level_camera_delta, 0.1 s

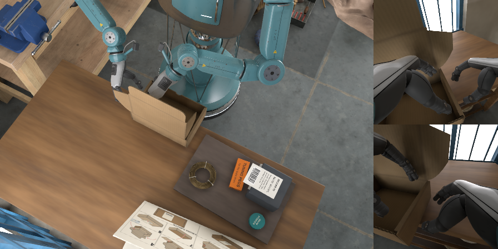R -160 1205 623, 57 76 -32, -53 4 -84, 61, tips 15 9 124, 21 84 125, 4 84 125. L -101 1145 595, -42 88 21, 42 -1 91, 87, tips 12 4 124, 20 -98 126, 4 -98 125. Base. Camera 1252, 3 92 38, 100 -3 0

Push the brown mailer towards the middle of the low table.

R499500501500500500499t500500500i500500500m500500500 L500500500500500500502t503501500i500500500m500500500 B500500500
